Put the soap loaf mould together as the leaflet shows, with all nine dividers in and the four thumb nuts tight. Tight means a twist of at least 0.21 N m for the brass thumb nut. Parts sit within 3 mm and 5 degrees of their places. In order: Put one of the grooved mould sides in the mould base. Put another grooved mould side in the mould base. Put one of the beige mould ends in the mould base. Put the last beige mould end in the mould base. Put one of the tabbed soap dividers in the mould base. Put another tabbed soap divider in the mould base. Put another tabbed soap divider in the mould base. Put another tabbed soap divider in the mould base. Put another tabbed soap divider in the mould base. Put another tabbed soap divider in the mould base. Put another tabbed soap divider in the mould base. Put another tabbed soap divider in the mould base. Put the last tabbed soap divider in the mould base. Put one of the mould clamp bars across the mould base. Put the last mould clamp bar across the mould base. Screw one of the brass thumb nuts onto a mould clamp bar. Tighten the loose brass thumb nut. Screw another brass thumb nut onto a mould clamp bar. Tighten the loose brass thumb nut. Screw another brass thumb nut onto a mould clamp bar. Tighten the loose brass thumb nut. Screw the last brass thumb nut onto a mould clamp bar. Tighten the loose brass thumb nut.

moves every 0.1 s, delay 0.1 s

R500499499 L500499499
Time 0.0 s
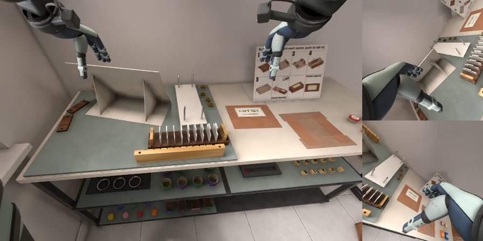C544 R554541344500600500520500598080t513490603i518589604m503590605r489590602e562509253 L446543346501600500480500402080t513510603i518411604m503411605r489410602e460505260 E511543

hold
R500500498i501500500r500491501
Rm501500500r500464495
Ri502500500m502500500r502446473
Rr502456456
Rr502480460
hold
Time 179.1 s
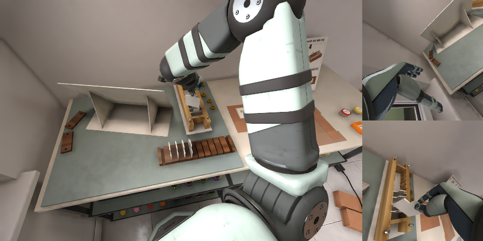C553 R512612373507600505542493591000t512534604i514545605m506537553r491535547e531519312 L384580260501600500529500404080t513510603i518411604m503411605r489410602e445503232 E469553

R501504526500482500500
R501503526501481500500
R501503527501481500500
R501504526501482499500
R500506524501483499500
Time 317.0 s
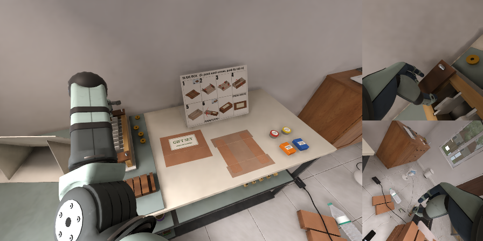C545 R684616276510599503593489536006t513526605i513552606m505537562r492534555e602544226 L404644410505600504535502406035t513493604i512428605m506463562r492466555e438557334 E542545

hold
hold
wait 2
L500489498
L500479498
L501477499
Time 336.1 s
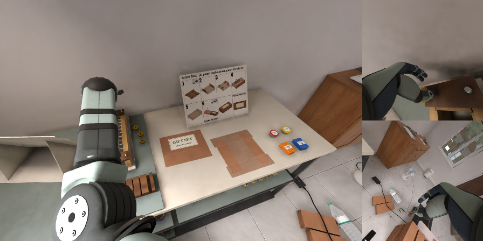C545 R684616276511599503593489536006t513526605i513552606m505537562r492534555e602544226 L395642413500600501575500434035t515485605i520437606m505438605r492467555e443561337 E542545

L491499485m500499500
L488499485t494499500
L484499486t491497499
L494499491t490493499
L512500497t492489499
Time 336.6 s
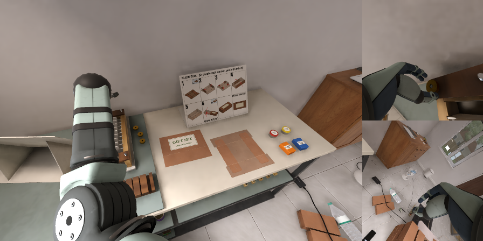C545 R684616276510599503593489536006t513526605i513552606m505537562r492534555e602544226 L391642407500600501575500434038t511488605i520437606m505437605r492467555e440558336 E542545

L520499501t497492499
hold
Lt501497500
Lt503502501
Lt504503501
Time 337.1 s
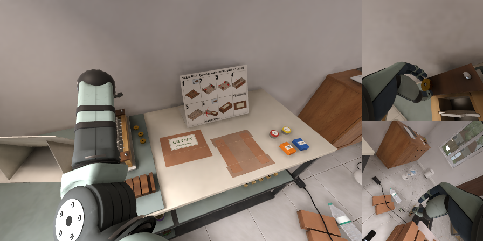C545 R684616276510599503593489536006t513526605i513552606m505537562r492534555e601544226 L396642408500600501575501434031t509481604i520437606m505437605r492467555e443556336 E542545

hold
Lt502502500
hold
L501499498
L500499488
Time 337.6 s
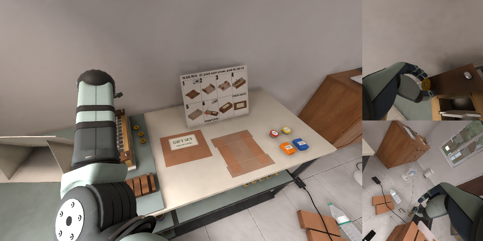C545 R684616276510599503593489536006t513526605i513552606m505537562r492534555e602544226 L396642408500600501575500434034t512484605i520437606m505437605r492467555e444556336 E542545

L498499474499500500500
L501498480
L505499497i499504499
L511499510i499506499
L515499514i500507499
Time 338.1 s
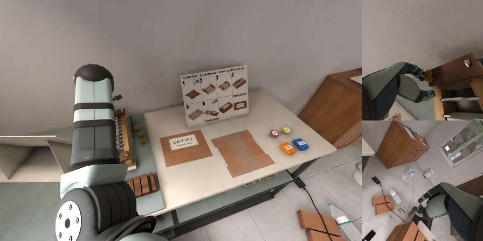C545 R685616276511599503593489535006t513526605i513552606m505537562r492534555e602544226 L397642404499600500576500435037t512484605i519432606m505437605r492467555e445553336 E542545

L518499515i501509499
L520499514i500510499
L506498515m501506499
L483498517i500499500m500508498
L474499508i500497501m500503500
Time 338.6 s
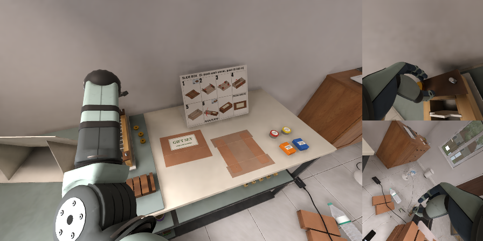C545 R684616276510599503593489536006t513526605i513552606m505537562r492534555e601544226 L399641412500600499575500434033t512484605i520441605m505437605r492467555e444560337 E542545

L481500495i500496501
L491499488m500499500
L492499485i500499500m500499500
L489499486t494498500
L485499487t492496499
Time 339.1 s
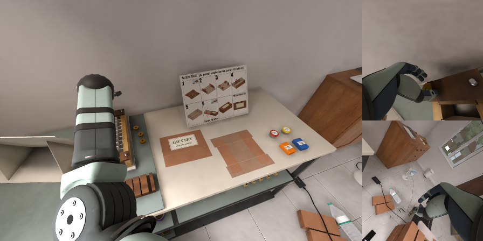C545 R684616276510599503593489536006t513526605i513552606m505537562r492534555e601544226 L393642409500600500575500434040t518490605i520437606m505437605r492467555e440559336 E542545

L495500482t492493499
L511500474t494491499e515476498
L520498482t499496500
L517497499t502500500
L513498512
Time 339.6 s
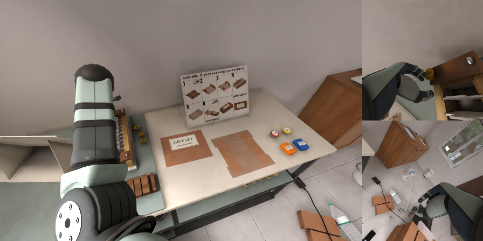C545 R684616276510599503593489535006t513526605i513552606m505537562r492534555e602544227 L396642402499600499576500435035t510483604i519433606m505437605r492467555e445552336 E542545

L515499517i501504499
L518499516t501501500i501508499
L519498513i501508499
L506498514m501506499
L483499517i501500500m500508498
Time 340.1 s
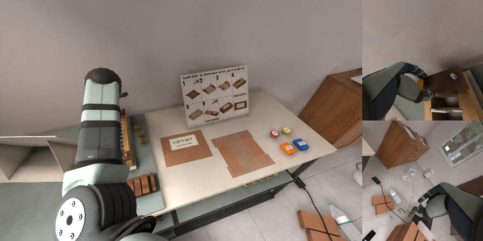C545 R684616276510599503593489536006t513526605i513552606m505537562r492534555e602545226 L402642410500600499575500434034t512484604i520439605m505435606r492467555e447557337 E542545

L474499509i500498500m500503499
L481500496m500500501
L491499488m500499500
L492498485m500499500
L488499485t494498500
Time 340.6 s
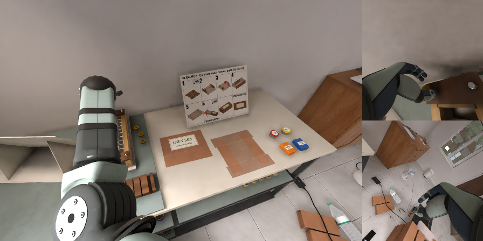C545 R684616276510599503593489536006t513526605i513552606m505537562r492534555e602544226 L394642410500600500575500434037t518487605i520437605m505437605r492467555e442560336 E542545

L485499487t492496500
L494500482t492493499
L511500474t494491499
L520498482t499496499
L517497500t502500500
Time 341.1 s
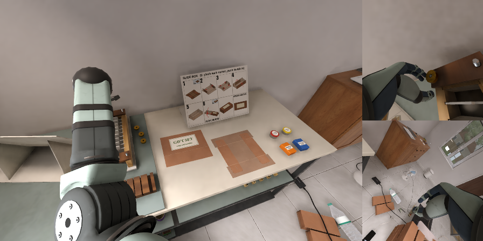C545 R684616276511599503593489536006t513526605i513552606m505537562r492534555e602544226 L396642402500600500575500434034t509483604i520436605m505437605r492467555e445552335 E542545

L514498512
L515499517i501504500
L517499515t501501500i501507500
L519499513i500508500
L506499514i500504500m501506499
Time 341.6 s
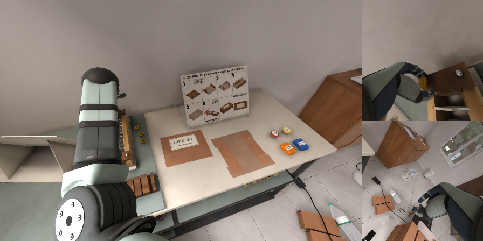C545 R685616276511599503593489536006t513526605i513552606m505537562r492534555e603544226 L402642408500600499575500434037t512484604i520438605m505431606r492467555e448556337 E542545

L484499517i500500501m501508499
L475499509i500498500m500503500
L481499496m500500501
L490498488m500499500
L491498485t498499500m500499500
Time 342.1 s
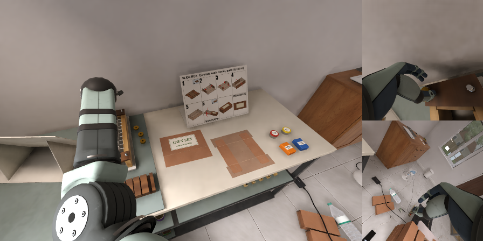C545 R684616276511599503593489536006t513526605i513552606m505537562r492534555e602544226 L395642411501600500575499434036t517486604i520437605m506437605r492467555e443561337 E542545

L489499485t494498500
L485499487t492496500
L495499491t492493500
L512500497t494491499
L519499500t497493499
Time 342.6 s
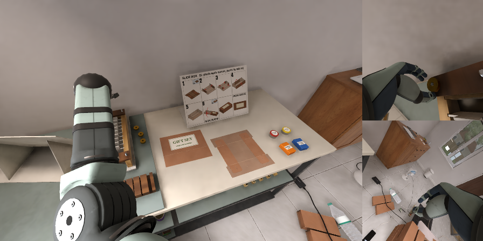C545 R684615276511599504593489535006t513526605i513552606m505537562r492534555e602544226 L394643408500600500575500434035t510485605i520437605m506437605r492467555e443558336 E542545

L513498500t500496499
Lt502501500
Lt503502500
Lt503503501
hold
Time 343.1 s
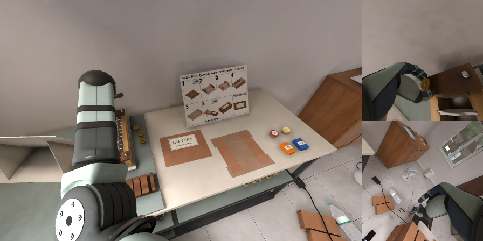C545 R684616276511599503593489536006t513526605i513552606m505537562r492534555e602544226 L397642408500600500575500434034t512483604i520437605m506437605r492467555e444557336 E542545

hold
hold
L498499484
L496499473
L500498484
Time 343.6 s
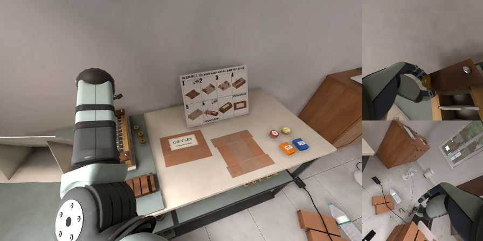C545 R684616276510599503593489536006t513526605i513552606m505537562r492534555e602544226 L396642403500600500575500434037t512485605i521433606m506437605r492467555e443553335 E542545

L506499502i499505500
L512499513i499506500
L515499515i500507500
L518499514i501508499
L517499513i500508499
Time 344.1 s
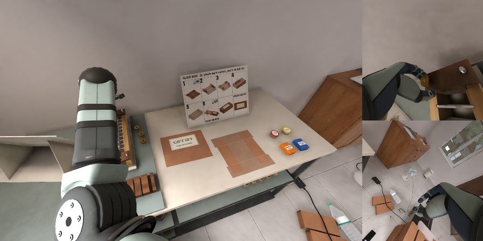C545 R685616276511599503593489536006t513526605i513552606m505537562r492534555e602545226 L400642407499600499576500435037t512485605i520437606m505432606r492467555e447555336 E542545

L499499516i500504499m500506499
L479498517i500499500m500507499
L476499505i500497501m500502500
L485499492
L491499486501500500500i500498500m500499500
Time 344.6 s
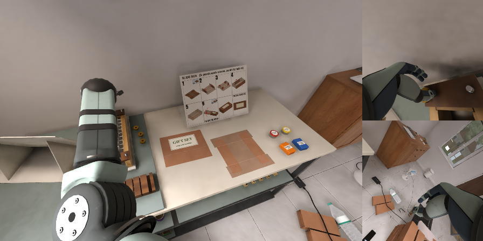C545 R684616276511599503593489536006t513526605i513552606m505537562r492534555e602544226 L395642412500600500575499434036t517486605i520438606m505438605r492467555e442562337 E542545

L490499485t495498499
L487500486t492496499
L486500486t491494499
L499500479t491490499
L515500475t495490499
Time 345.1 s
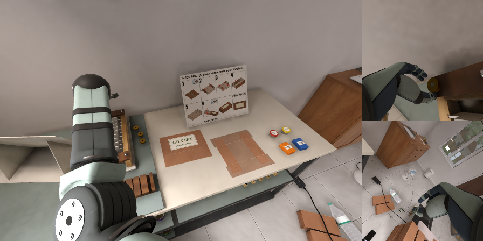C545 R684616276511599503593489536006t513526605i513552606m505537562r492534555e602544226 L391643405500600500575500434035t510485604i520437605m505437605r492467555e440557335 E542545

L520497487t501498500
L515497504t503501500
L513499514t504503501
L515499516i501504500
L518499514t501501500i501506500
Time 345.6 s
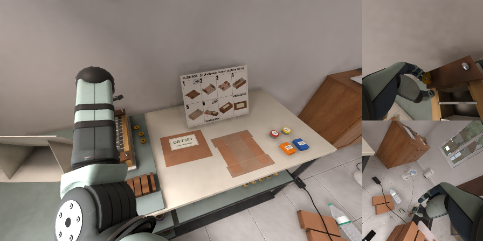C545 R684616276511599503593489536006t513526605i513552606m505537562r492534555e602544226 L399643406499600500576500435038t512484605i520433606m505435606r492467555e445555336 E542545

L516498513i501506500
L499499516m501506499
L479498516i500500499m500507499
L475499505i499499500m500502500
L485499492
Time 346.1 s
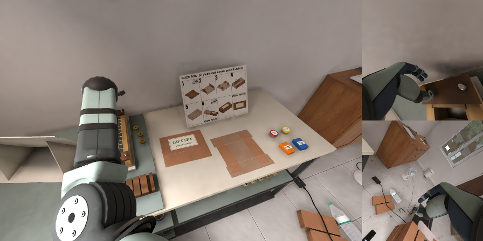C545 R684616276510599503593489536006t513526605i513552606m505537562r492534555e602544226 L395643413500600500575500434034t514485604i520438605m505438605r492467555e442563337 E542545

L491499486m500499500
L490499484t495499500
L487499486t492497500
L486500486t491494500
L498500479t491491499e507485498
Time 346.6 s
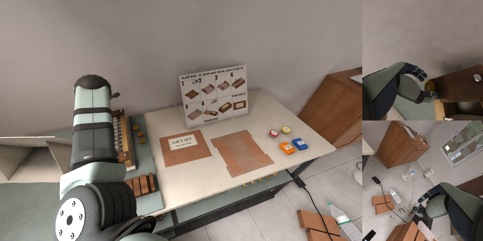C545 R684616276510599503593489536006t513526605i513552606m505537562r492534555e601544226 L390642408500600500575500434040t513490605i520437605m505437605r492467555e439559336 E542545

L515500474t495490499
L520497487t501498500
L516497504t503501500
L513498514
L515499517
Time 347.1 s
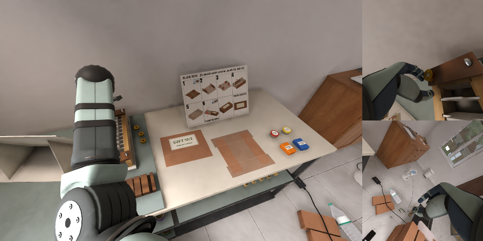C545 R684616276510599503593489535006t513526605i513552606m505537562r492534555e602544227 L397642404499600500576500435036t512483604i518432606m505437605r492467555e445554336 E542545

L518499515t501501500i502506499
L517498513i501507499
L501498517i501505499
L479499517i500501500m501506499
L475499505i500498500
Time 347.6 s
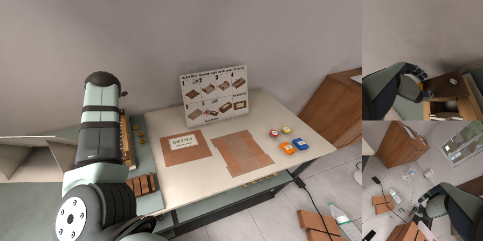C545 R684616276510599503593489536006t513526605i513552606m505537562r492534555e601544226 L397642413500600500575500434033t512484604i520439605m505437605r492467555e443562338 E542545

L484499492m500501500
L491498486m500499500
L490499484t496499500
L487499485t492499500
L485499486t490500500
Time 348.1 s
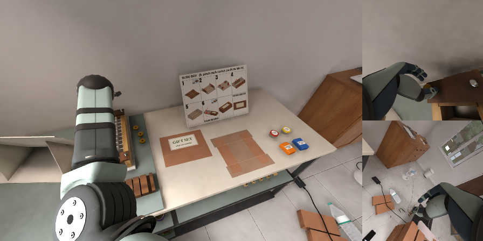C545 R684616276510599503593489536006t513526605i513552606m505537562r492534555e601544225 L393642410501600501575500434035t524485604i520437605m506437605r492467555e440560335 E542545

L497500487t487500500
L510500490t484499500
L513499494t483499499
Lt489498499
Lt499499500
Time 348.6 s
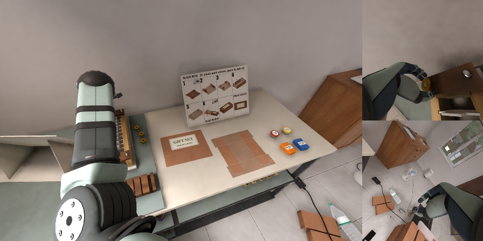C545 R684615276511599504593489535006t513526605i513552606m505537562r492534555e602544226 L396642408500600500575500434034t508484604i520437605m506437605r492467555e444557337 E542545

L501499499t504500500
hold
Lt504501500
hold
hold
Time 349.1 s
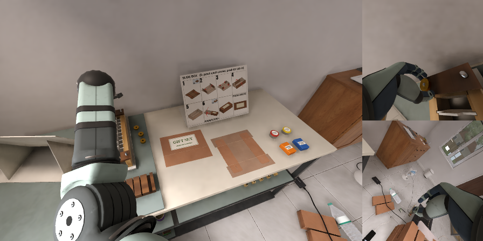C545 R684616276511599503593489536006t513526605i513552606m505537562r492534555e602544226 L396642408500600500575500434035t513484604i520437605m506437605r492467555e443557336 E542545

L499499499
L498499498
L497499497
hold
L499498497
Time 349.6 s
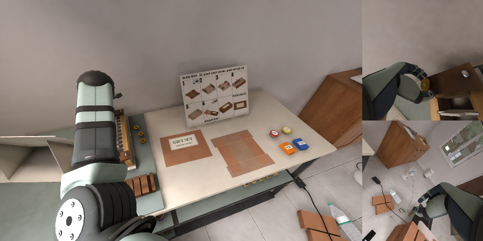C545 R684616276510599503593489536006t513526605i513552606m505537562r492534555e602544226 L395642407500600500575500434035t513485604i520437605m506437605r492467555e443557336 E542545

hold
hold
L500499499
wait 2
Lt500499500i500501500m500502500
Lt500496500i500504500m500505500
hold
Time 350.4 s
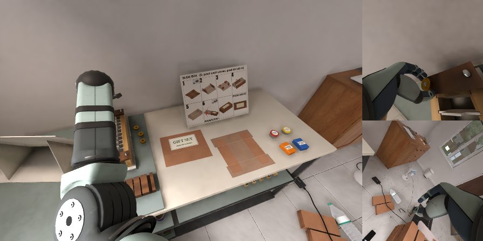C545 R684616276510599503593489536006t513526605i513552606m505537562r492534555e602544226 L395642407500600500575500434034t513484604i520437605m506438605r492467555e443557336 E542545

Lt500496500i500504500m500505500
Lt500497500i500504500m500505500
Lt500497500i500504500m500505500
Lt500502500i500504500m499500500
Lt500501500i500499500m500501499
Lt501487497i499504499m499507497r500500499
Lt502474492i498511497m499513495r500500498
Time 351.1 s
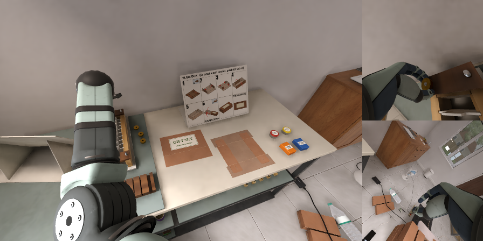C545 R684616276511599503593489536006t513526605i513552606m505537562r492534555e602544226 L395642407500600500575500434026t513482604i520443605m505443605r492467555e443557336 E542545

Lt503466486i498516494m499517492r500500497
Lt502472489i498514495m500516493
Lt501478493i498511497m500513495r500500498
Lt501477492i498511497m500514495r500500498
Lt501473490i498513496m499515494r500500498
Lt500478492i499511497m500513495r500500498
Lr500500498
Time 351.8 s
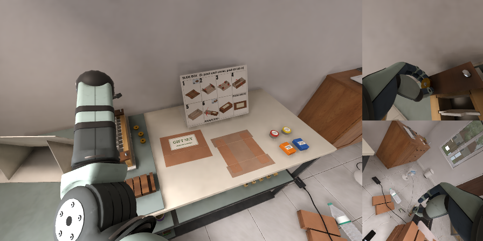C545 R684616276510599503593489536006t513526605i513552606m505537562r492534555e602544226 L395642407500600500575500434021t514478604i521445605m505445605r492466549e443557336 E542545

Lr500499498
Lt500476491i498511496
L500498498t501473489i497513495m499515493r500499499
Lt501470487i497514494m499517492r500499499
Lt501468486i497515494
Lt500475491i499512496m500514494r500499499
Lt499478493i499510497m500513495
Lt500475490i499512496m500514494
Lt500476491i498511496
Lt500473489i498513496m499515493
Lt500470487i498514495m499517492
Lt501469486i497515495
hold
L500498498500503500500m499518492
L500498497500507500500
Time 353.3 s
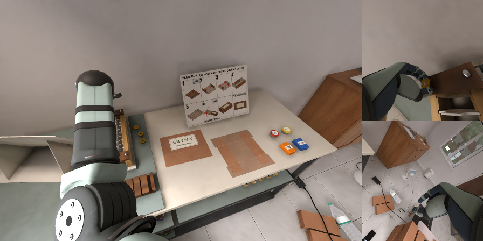C545 R684616276510599503593489536006t513526605i513552606m505537562r492534555e602544226 L395642407500600500575500434020t514478604i519445605m505444605r492464547e443556336 E542545

L499499497500510500500
L499499498500512500500
L500499498500512500500t498469487i499516494
L500499498500512500500
L500499498500512499500
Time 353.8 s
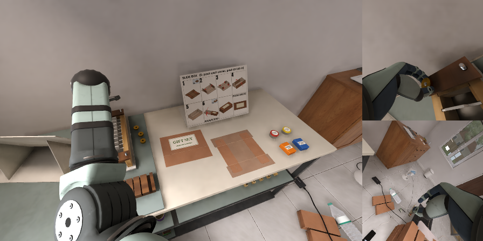C545 R684616276510599503593489536006t513526605i513552606m505537562r492534555e602544226 L395642407499600500561500421020t516478604i520445605m505445605r492464547e440556335 E542545

L500499498500512499500
L500499498500512500500
L500499498500512500500t496469486m500516492
L501499498500512500500
L501499498500512500500
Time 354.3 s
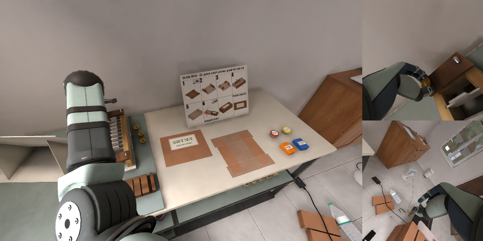C545 R684616276510599503593489536006t513526605i513552606m505537562r492534555e602544226 L395642407500600500544500410020t516478604i521445605m506445605r492464547e436556333 E542545

L501499498500511500500
L501499497500508499500
L501499497500505499500t495469486i497515495
L501499498500504500500
L501499498500505500500
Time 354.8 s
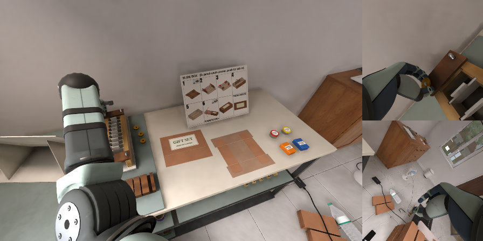C545 R684616276511599503593489536006t513526605i513552606m505537562r492534555e602544226 L395642407500600500531500405020t516478604i520445605m506445605r492464547e434557332 E542545

L501499498500505500500
L501499498500505500500t494469486i498516494
L501499498500504500500
L501499498500504499500
L501499497500505499500
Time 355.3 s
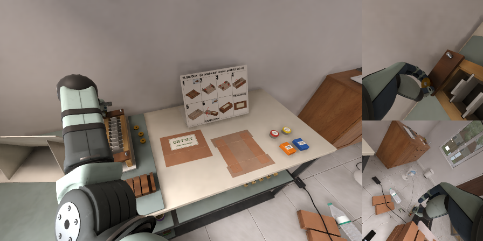C545 R684616276510599503593489535006t513526605i513552606m505537562r492534555e602544226 L395642407499600500525500403020t516478604i520445605m506445605r492464547e432558332 E542545

L501499497500505500500t493469486
L501499498500505500500
L501499498500507500500
L501499497500510500500
L500499498500500500500t492469486
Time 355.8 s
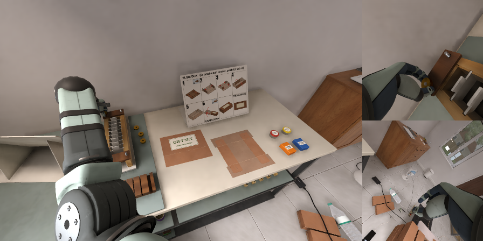C545 R684616276510599503593489536006t513526605i513552606m505537562r492534555e602544226 L395642407500600500515500401020t516478604i520444605m506445605r492464547e430560331 E542545

hold
Lt500472488
Lt505473489
hold
Lt506472489
L502498498500505500500
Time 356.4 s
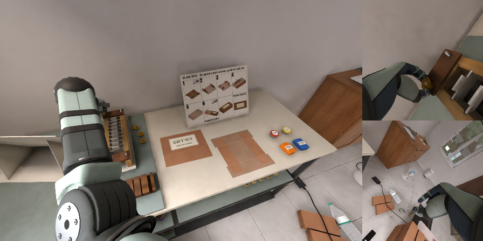C545 R684616276511599503593489536006t513526605i513552606m505537562r492534555e602544226 L395642407499600500518500402018t505476603i520444605m506445605r492464547e431559331 E542545

L502498498500511500500t507472488
L502498498500512500500
hold
Lt506471488
hold
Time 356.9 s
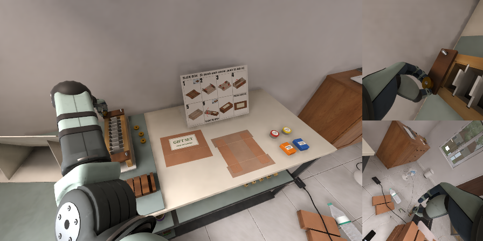C545 R685615276511599503593489536006t513526605i513552606m505537562r492534555e603544226 L395642407499600500506500400019t509477603i520444605m506446604r492464547e428561330 E542545

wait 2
L501498498500500500500
Lt506470487i498517494
L501498498
hold
L500498498
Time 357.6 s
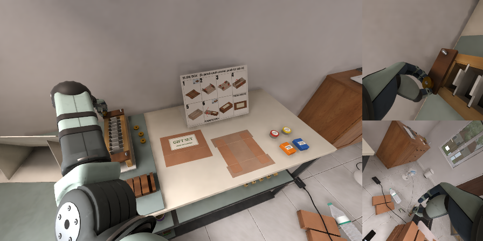C545 R685616276510599503593489536006t513526605i513552606m505537562r492534555e602544226 L394642407499600500506500400019t510477604i521444605m507447604r492464547e428561330 E542545

Lt507470487m498515493
hold
hold
L500498498
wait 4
L501498498t504484495i498509497m499507497
L503498498500500499500t499500500i500501500m500501500
L504498499t500501500i500499500m500499500
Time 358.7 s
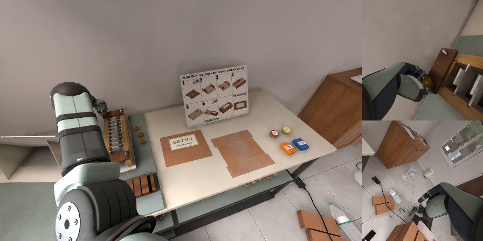C545 R684616276511599503593489536006t513526605i513552606m505537562r492534555e602544226 L394642407499600500505500400019t511477604i521443605m505447605r492464547e427562330 E542545

hold
Lt501500500m500500499
Lt501501500i500499500
Lt501505500i500495500m501496500
Lt502507500i499492500m501492500r500501504
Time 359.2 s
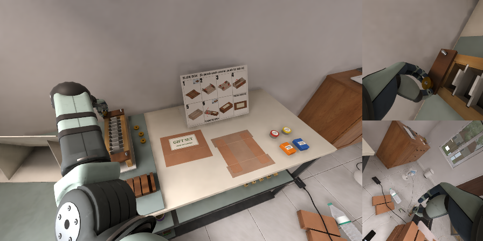C545 R684616276510599503593489536006t513526605i513552606m505537562r492534555e602544226 L395642407500600500505500400028t511482604i521439605m506442605r492464547e427562330 E542545

Lt502505500i499495500m500491500r500502505
Li499499500m500494500r500502506
L500499498t500500501i499502500m499499500r500501505
hold
Lt500499500
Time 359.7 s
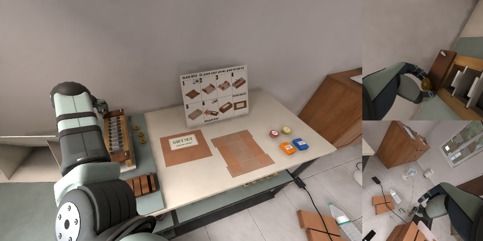C545 R684616276511599503593489536006t513526605i513552606m505537562r492534555e602544226 L395642407500600500505500400036t512485605i520437605m505436605r492466554e427562331 E542545

Lm500501501
L500498499500496500500
L500498499500489500500
L501498498501484500500
L502498498501482500500
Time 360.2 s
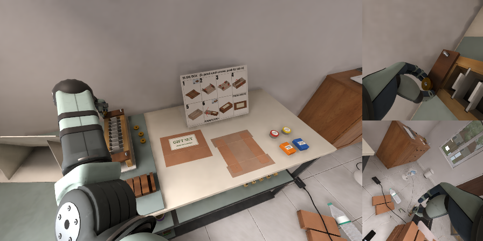C545 R684616276511599503593489536006t513526605i513552606m505537562r492534555e602544226 L395642407500600500519500402034t513484604i520437605m505437606r492466555e431559332 E542545

L501498498500482500500
L500498498500482500500
L500498498500482500500
L500498499500482500500
L501499499500482500500
